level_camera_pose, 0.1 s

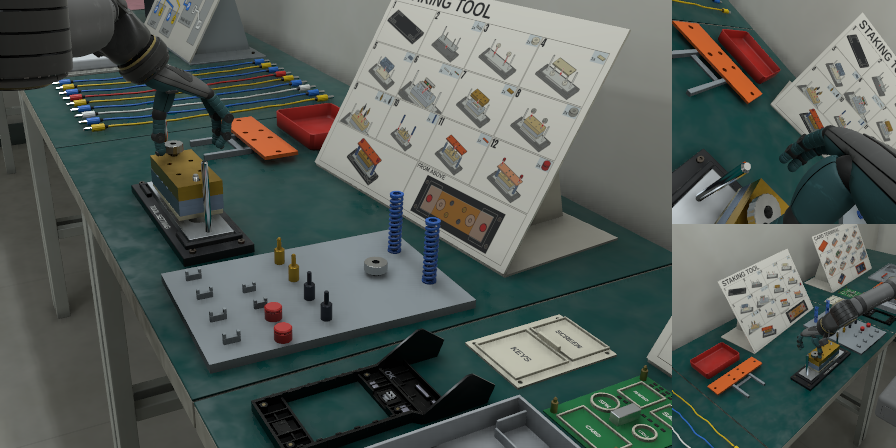R -189 346 994, 1 100 0, 90 -1 44, 65, tips 8 -2 104, 18 76 105, 3 77 105. Base. Camera 434, 0 42 91, 100 -1 0
R453586498501600500590499544065t500500500i500500500m500500500 B500500500

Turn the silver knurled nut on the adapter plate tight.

R454586502501600500590499544065t505501500
